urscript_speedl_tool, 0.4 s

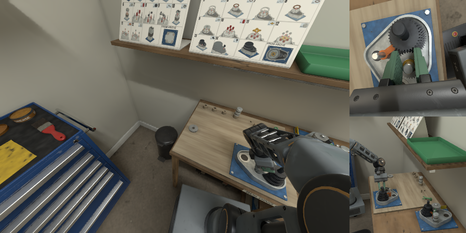R 395 500 192, 53 81 -26, -46 1 -89, 23. Base. Camera 1408, 0 72 69, 100 0 0

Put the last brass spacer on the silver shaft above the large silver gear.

speedl(in_tool([0.013, -0.002, -0.020, 0.00, 0.00, 0.00]), a=5)
rq_move(157)
set_base([0.000, 0.000, 0.000])
